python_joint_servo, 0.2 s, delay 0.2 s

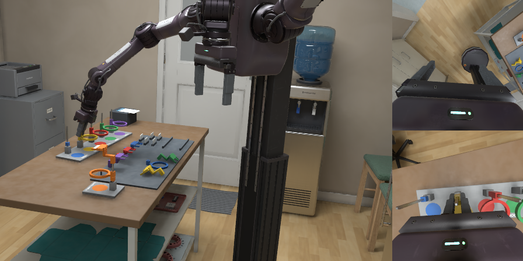R joints 48 67 -90 57 -34 -7 -46, 444 -628 81, 21 -27 -94, -79 -62 0, 13. L joints -17 127 16 112 -71 31 128, 424 374 459, 0 0 -100, 0 -100 0, 110. Torso joints 926. Base. Camera 1001 1205 661, -52 -81 -28, -85 53 5
right.servo_j([0.842, 1.163, -1.568, 0.990, -0.600, -0.131, -0.799])
right.gripper.move(0.013)
left.servo_j([-0.295, 2.225, 0.288, 1.946, -1.246, 0.544, 2.232])
left.gripper.move(0.110)
torso.move(0.926)
base.move(0.000, 0.000, 0.000)

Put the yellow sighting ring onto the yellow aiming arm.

right.gripper.move(0.030)
